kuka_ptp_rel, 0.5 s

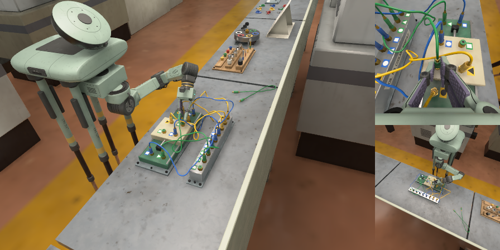R joints -91 80 62 123 50 87 44, 560 56 116, 10 -69 -71, -99 -13 -1, 13. Torso joints 594. Base. Camera 1083 -825 893, -39 67 -63, 90 43 -9

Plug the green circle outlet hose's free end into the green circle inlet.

PTP_REL {A1 0.06, A2 0.02, A3 -0.24, A4 -0.15, A5 -0.24, A6 0.00, A7 0.02}
GRIP(23.8)
